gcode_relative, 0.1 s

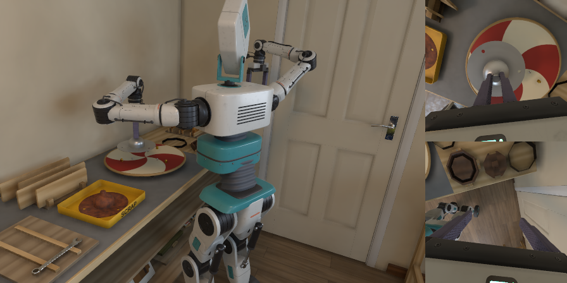R 316 -478 359, 0 0 -100, 0 -100 0, 128. L 475 217 177, -1 0 -100, 85 -52 -1, 21. Base. Camera -810 904 684, 68 -64 -35, -67 -74 5

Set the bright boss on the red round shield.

T2 G91 G1 X11.1 Y-21.7 Z-5.8 A0.2 B-0.3 C-0.3 S0.0
